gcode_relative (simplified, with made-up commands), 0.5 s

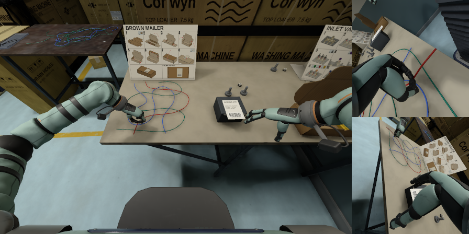R 327 -280 1052, 0 -1 -100, 71 71 0, 81, tips 12 -10 103, 18 90 104, 4 89 105. L 449 174 911, 0 2 -100, 3 100 2, 0, tips 15 -32 91, 16 -43 92, 5 -38 54. Base. Head 0 49. Camera 110 0 1411, 60 0 -80, 0 -100 0

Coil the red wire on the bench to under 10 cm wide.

T2 G91 G1 X-7.5 Y-55.3 Z-0.5 A0.0 B-0.1 C38.9 S0.4
